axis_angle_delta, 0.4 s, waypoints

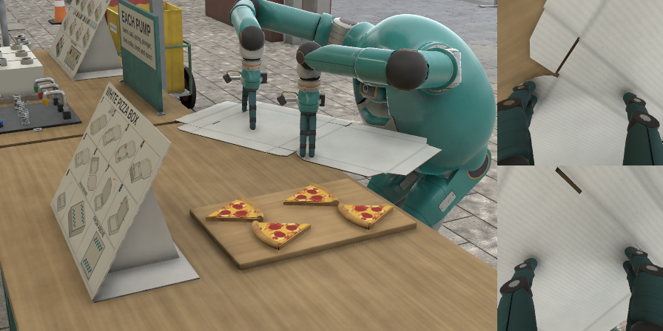R 476 -145 21, 0 -6 -100, -34 -94 5, 126, tips 0 -75 146, 12 74 147, -12 74 147. L 435 123 20, -1 -4 -100, -48 -87 4, 126, tips 0 75 146, 12 -74 147, -12 -74 147. Base. Camera 1320 1635 647, -40 -84 -37, -90 43 0

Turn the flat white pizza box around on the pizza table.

right position: -4.1 -4.3 -0.6; rotation: -0.13 0.10 -0.99 9.6; gripper: 11.7; thumb: 0.0 0.7 0.3; index: 0.0 -0.1 0.0; middle: 0.0 -0.1 0.0
left position: 0.7 -4.2 -0.6; rotation: -0.16 0.09 -0.98 9.9; gripper: 11.6; thumb: 0.0 0.0 0.0; index: 0.0 0.9 0.3; middle: 0.0 1.1 0.4
base: 0.0 0.0 0.0
